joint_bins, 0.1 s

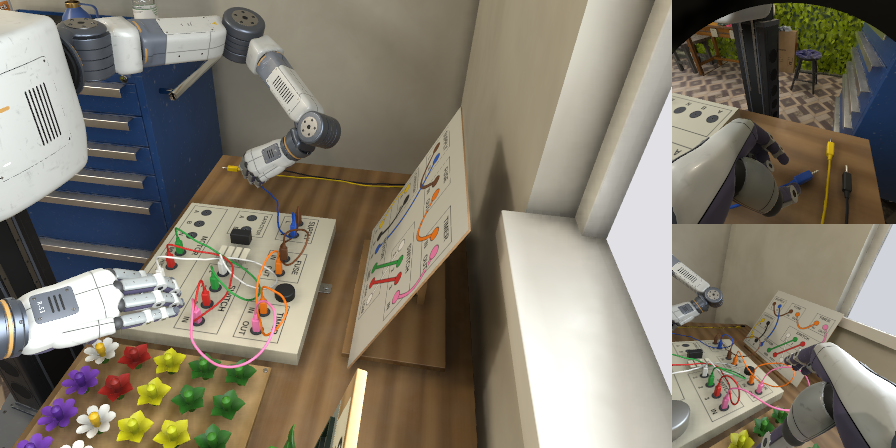R joints 15 65 -8 120 108 -51 -15, 463 -207 187, 4 56 -82, 67 60 44, 96, tips 15 -12 123, 21 106 124, 4 106 125, -13 107 122, -28 104 102. L joints 83 61 -106 95 117 -107 -88, 336 374 41, -43 42 -80, 71 71 0, 14, tips 15 -26 124, 15 -67 125, 6 -43 74, -10 -40 66, -21 -39 60. Torso joints 616. Base. Camera 850 -546 661, -26 76 -60, 94 34 2

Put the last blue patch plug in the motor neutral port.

128 128 128 128 128 128 128 255 128 128 128 128 128 128 128 128 128 128 128 128 128 128 128 125 129 127 124 130 130 131 37 128 128 128 128 128 128 128 128 128 128 128 128 128 128 128 128 128 128 128
